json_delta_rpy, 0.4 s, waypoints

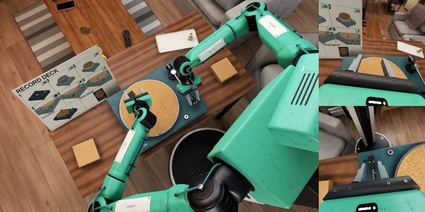R 338 -88 120, -57 16 -81, 27 96 0, 35. L 568 94 200, 75 -36 -55, -43 -90 0, 60. Base. Camera 216 309 1247, 19 -22 -96, -74 -67 0

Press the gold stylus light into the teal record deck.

{"right": {"position": {"x": 1.4, "y": 0.5, "z": 1.9}, "rotation": {"roll": 0.1, "pitch": 0.4, "yaw": -0.8}}, "left": {"position": {"x": -0.4, "y": 0.0, "z": 0.3}, "rotation": {"roll": 0.2, "pitch": 0.6, "yaw": 0.2}}, "base": {"forward": 0.1, "left": -0.3, "turn_left": 0.0}}
